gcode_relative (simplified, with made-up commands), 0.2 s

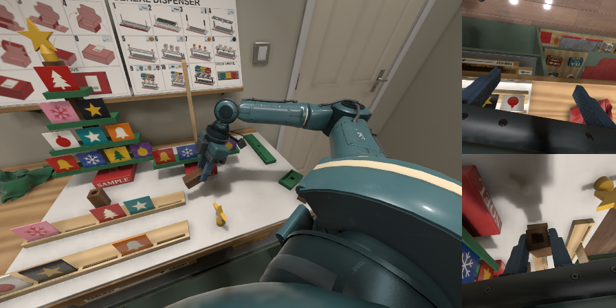R 412 -239 105, 11 43 -90, -97 26 0, 30. L 341 314 145, 25 -1 -97, 49 86 12, 110. Base. Head -44 36. Camera 92 -61 440, 58 -56 -59, -69 -72 0

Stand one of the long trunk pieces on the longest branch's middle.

T1 G91 G1 X0.1 Y12.2 Z25.4 A-5.4 B1.7 C5.4 S0.0
